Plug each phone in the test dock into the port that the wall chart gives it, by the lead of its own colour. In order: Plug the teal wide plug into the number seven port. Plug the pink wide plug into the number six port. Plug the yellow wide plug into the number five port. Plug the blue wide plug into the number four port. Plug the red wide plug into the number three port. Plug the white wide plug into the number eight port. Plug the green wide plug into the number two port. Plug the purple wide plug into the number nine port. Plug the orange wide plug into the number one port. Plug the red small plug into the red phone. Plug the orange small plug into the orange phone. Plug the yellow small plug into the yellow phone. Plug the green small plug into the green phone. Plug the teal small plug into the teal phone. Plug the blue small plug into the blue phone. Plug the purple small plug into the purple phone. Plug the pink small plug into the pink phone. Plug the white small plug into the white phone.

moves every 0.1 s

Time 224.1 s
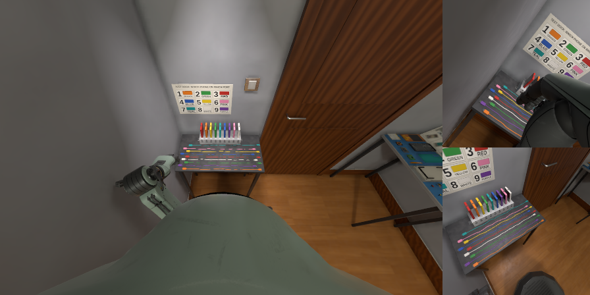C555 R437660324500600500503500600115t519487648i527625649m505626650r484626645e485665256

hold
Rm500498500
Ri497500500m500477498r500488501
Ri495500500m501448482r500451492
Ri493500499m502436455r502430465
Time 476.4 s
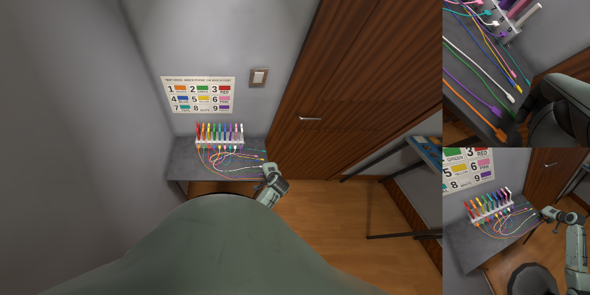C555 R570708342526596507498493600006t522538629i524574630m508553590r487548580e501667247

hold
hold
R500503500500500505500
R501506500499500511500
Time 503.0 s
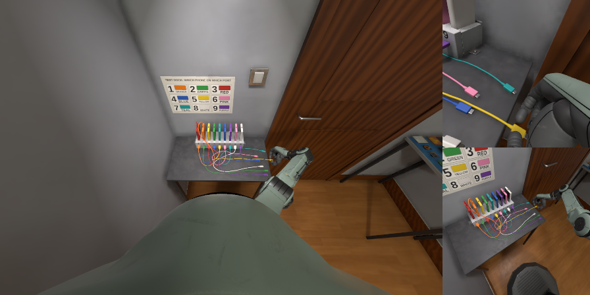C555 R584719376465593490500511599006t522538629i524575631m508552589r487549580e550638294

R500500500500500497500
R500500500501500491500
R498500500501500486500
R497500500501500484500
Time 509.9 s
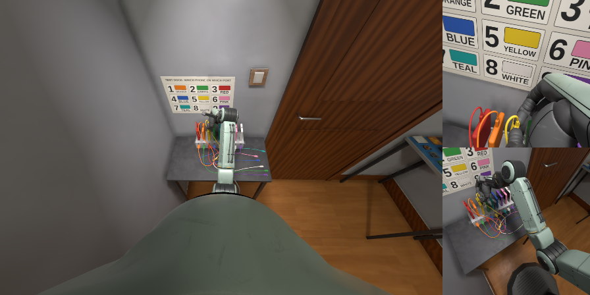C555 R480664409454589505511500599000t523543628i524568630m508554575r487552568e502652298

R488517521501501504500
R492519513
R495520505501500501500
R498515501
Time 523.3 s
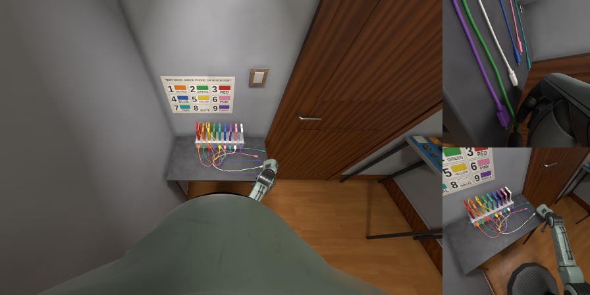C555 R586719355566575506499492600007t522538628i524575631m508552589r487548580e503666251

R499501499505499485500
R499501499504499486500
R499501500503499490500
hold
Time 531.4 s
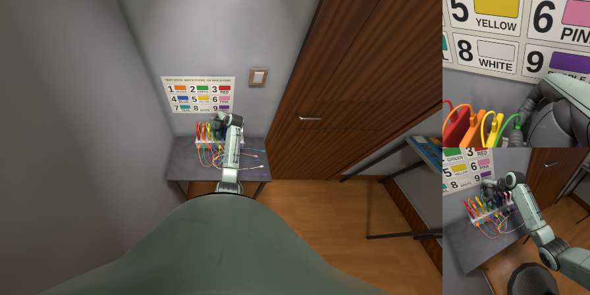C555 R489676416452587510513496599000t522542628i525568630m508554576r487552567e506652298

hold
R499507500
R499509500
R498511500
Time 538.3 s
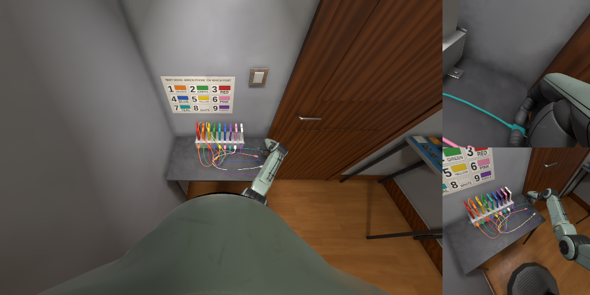C555 R574718393488599507529496596001t523541627i525569630m508553587r487548577e529652289

Rt500503500m500500496r500500496
Rm500500496r500500497
Rm500500496r500500497
Rm500500496r500500497
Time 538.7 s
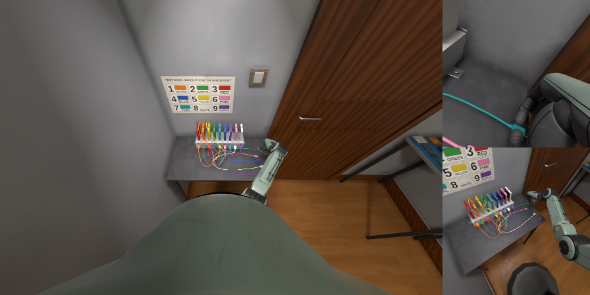C555 R574718393488599507529496596000t523541627i525569630m508553582r487548573e529652289

hold
R500501501m500500497r500501498
R500497501
R501492501500499501500
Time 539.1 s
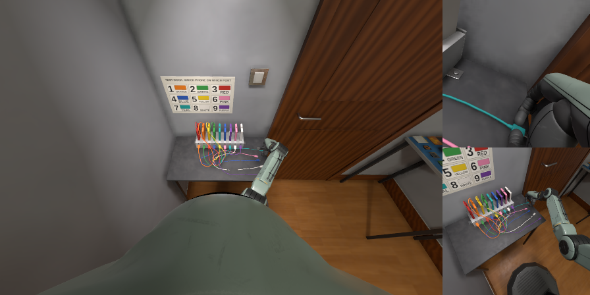C555 R574717393488599507528497596000t523541628i525569630m508553579r487549571e529652288

R504491500499497502500t500503499i500497499m500501499r500501498
R508493500498494504500
R512498500497492507500
R515501501496491508500
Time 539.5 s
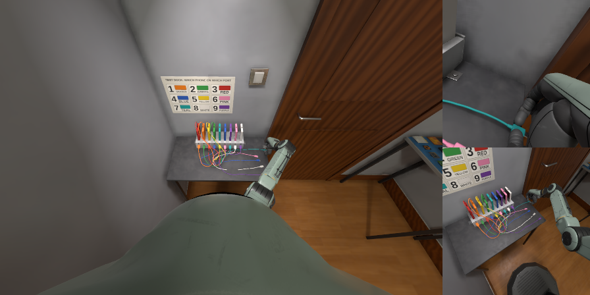C555 R577715393479598502519502598000t522542628i524569630m508554578r487550569e535647293

R514501501497492507500
R510500501498494505500
R508500500498495504500
R508500500498495504500
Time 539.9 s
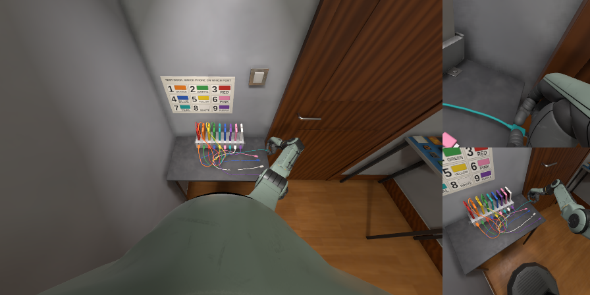C555 R582716393472596496509507599000t522542628i524569630m508554578r487550569e546635301

R507500500498495504500
R505501501
R503501500499499501500
hold
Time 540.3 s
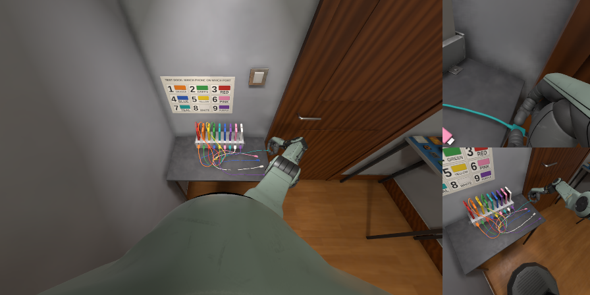C555 R583716393468595493505509600000t522542628i524569630m508554578r487550569e554623308

hold
hold
hold
R500500500
Re499505498
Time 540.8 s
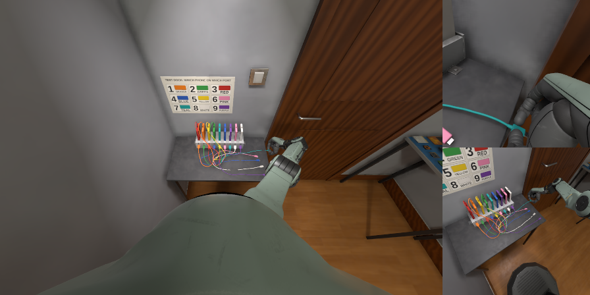C555 R583716393468595493505509600000t522542628i524569630m508554578r487550569e554622308

R500499500e496514495
Re494521493
Re494524493
Re495524493
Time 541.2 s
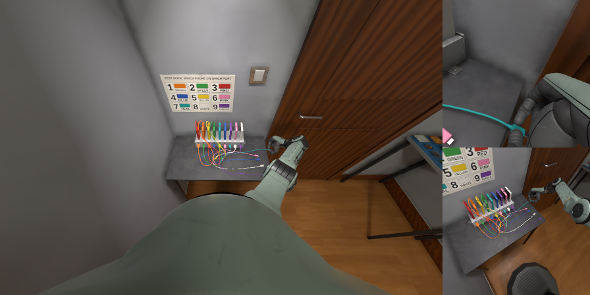C555 R583713393469595493505509600000t522542628i524569630m508554578r487550569e552627305

Rt501504499r500501500e495524494
Re496524495
Re497522496
Re498520497
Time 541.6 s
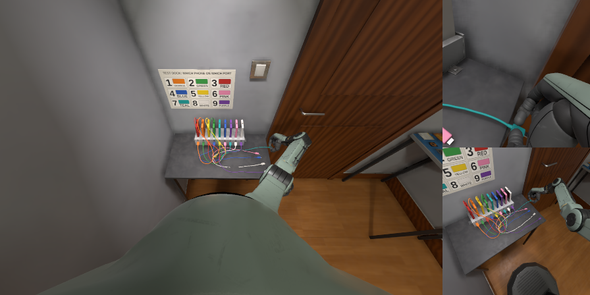C555 R583706393469595493505509600000t523542628i524569631m508554578r487551569e550631303

Re499518498
Re499516498
Re500512499
Re500509500
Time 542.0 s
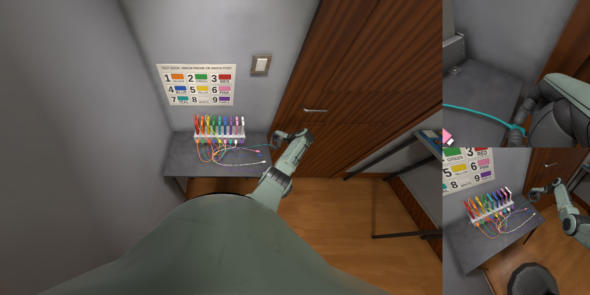C555 R583700393469595493505508600000t523542628i524569631m508554578r487551569e549633302

R499501500
hold
R500500500
hold
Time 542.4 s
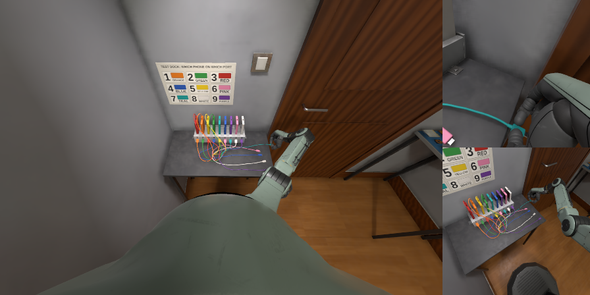C555 R583699393468595493505509600000t523542628i524569631m508554578r487551569e549633302

hold
R502501500500498501500
R503502500500497502500
R504502500499497502500
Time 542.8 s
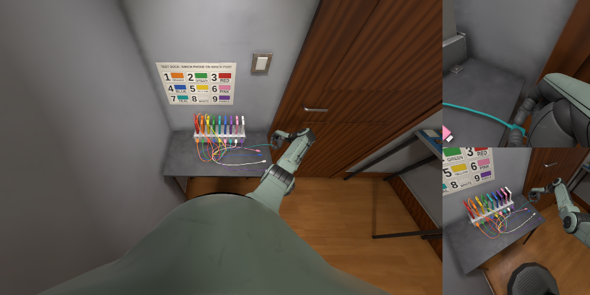C555 R584700393467594492502509600000t523542628i524569631m508554578r487551569e551630303

R503502500499498502500
R502505500
R501509500500499501500t501503499e504494504
R500506500t500501500i500499500e503498502
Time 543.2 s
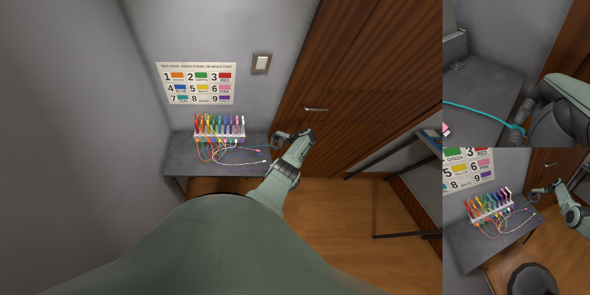C555 R585701393465593491500510600000t523542628i524569631m508554578r487551569e554624306

R500502500t500499500i500501500e500500500
Re499500500
Rt500499500i500501500
Rt500498500i500501500
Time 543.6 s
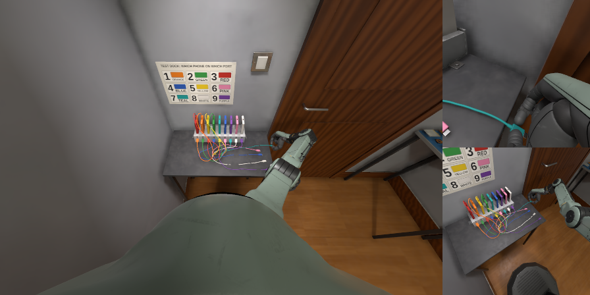C555 R585702393465593491500510600002t523541628i524570631m508554578r487551569e554624306

Rt500496500i499504500m500499502r500499502
Rt500497500i500504500m500499506r500498506
Ri500503500m500500507r500499506
Rm500500507r500499507
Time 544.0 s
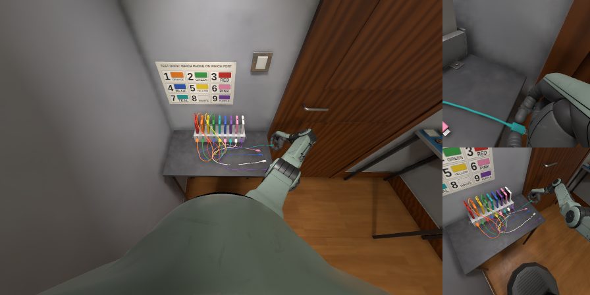C555 R585702393465593491500510600007t523538628i524574631m508553584r487549575e554624306

Rm500500506r500499505
hold
Rr500500502
Rm500500501
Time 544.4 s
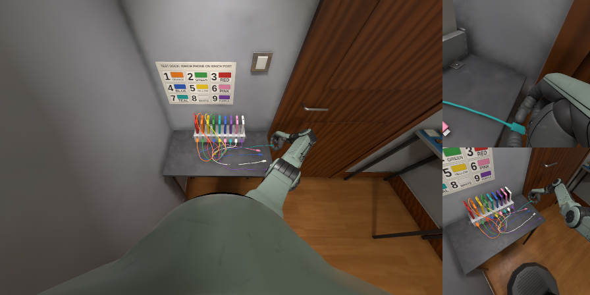C555 R585702393465593491500510600007t523538628i524574631m508553589r487549579e554624306

Rr500500501
R500500500500500499500
R500500500501500494500
R499500500502499490500
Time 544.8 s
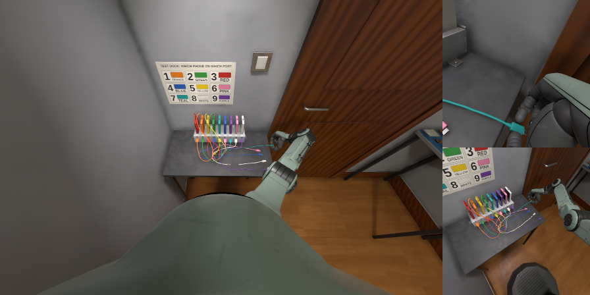C555 R585702393471595492500509600007t523538628i524574631m508552589r487548580e552628305

R498500500502499488500
R498499500503499486500
R498500500503498483500
R498500500503498482500
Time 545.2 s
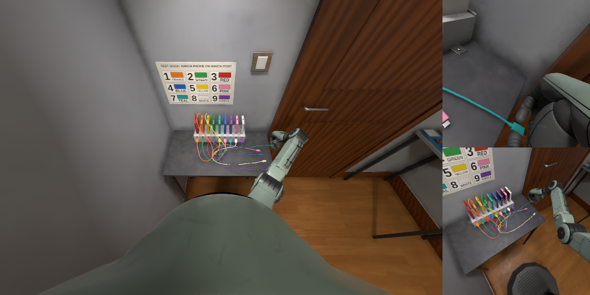C555 R585702393494600495499505600007t523538628i524574631m508552589r487548580e542639299

R499500500503499482500
R498500500503498483500
R498500500503498482500
R498500500503498482500
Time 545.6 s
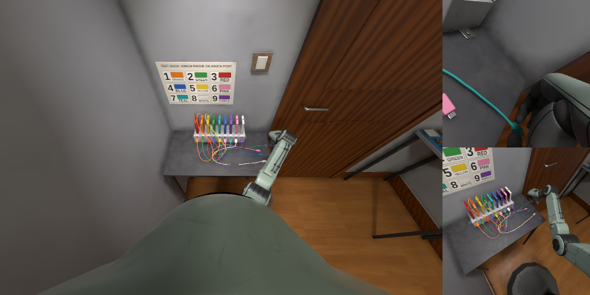C555 R586701393521598500498500600007t523538628i524574631m508552589r487548580e532648293

R498501500503499482500
R498501500504499482500
R498501500504498482500
R498500500503498482500
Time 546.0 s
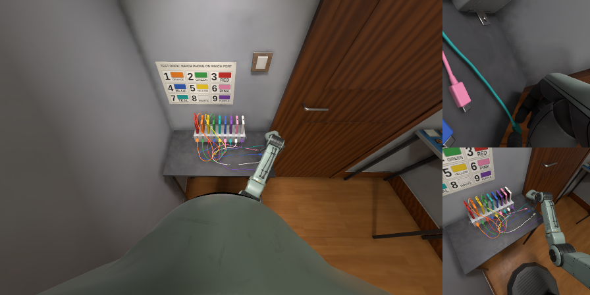C555 R586701394546588506495496600007t523538628i524574631m508552589r487548580e524654287

R498500500503498482500
R499500500503499482500
R498501499503499482500
R498501499504498482500
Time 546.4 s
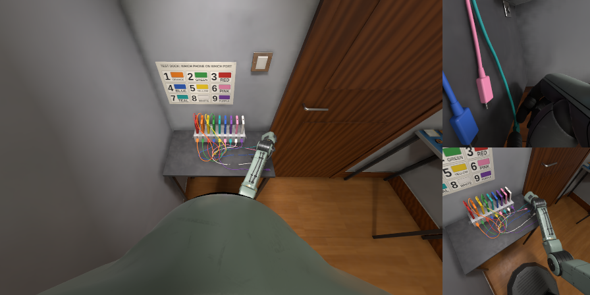C555 R587700394568572511491494599007t523538628i524574631m508552589r487548580e517658281

R498501500503498483500
R499501500502499489500
hold
hold
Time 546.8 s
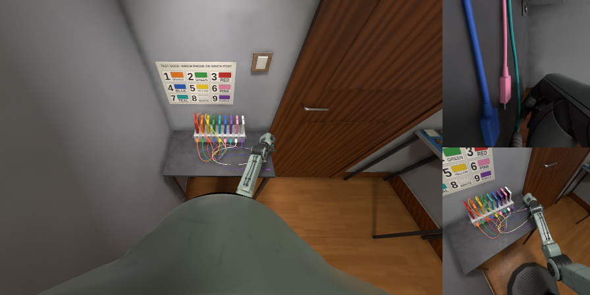C555 R587700394577562513489493599007t523538628i524574631m508552589r487548580e514660278

R500500500t500501500i500498500
Rt499505500i500495500
Ri500495500
Rt500504500i501494499
Rt500498500i500499499
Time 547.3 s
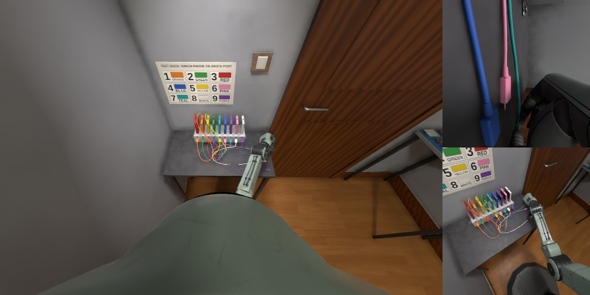C555 R587700394577563513489493599001t522541629i524570631m508552589r487548580e514660278

Rt501500499i501497498m500500499r500500498
Rt501502498m500500496r500500496
Rt501504499i501497499
Rt500503499m500500496r500500496
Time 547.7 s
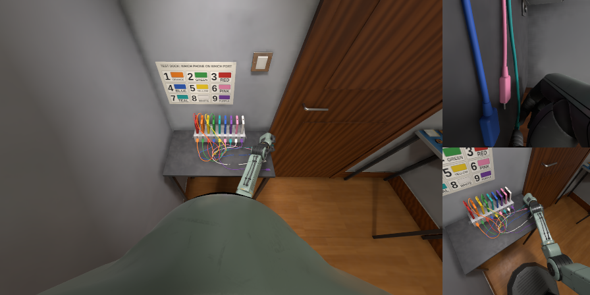C555 R587700394577563513489493599001t522541628i525569630m508553586r487549576e514660278

Rt500502500i500498500m500500496r500500497
Rr500501497
hold
Ri500498499
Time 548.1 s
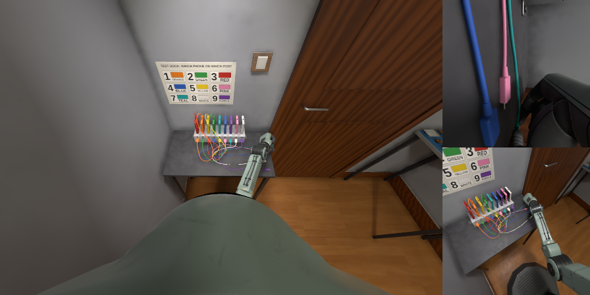C555 R587700394577563513489493599001t522541628i525569631m508553582r487549573e514660278

Ri500497498
Rt501505498i501495497m500500499
R500499500t501508496i501492496m500501497r500501498
R501495500m500500496r500501497
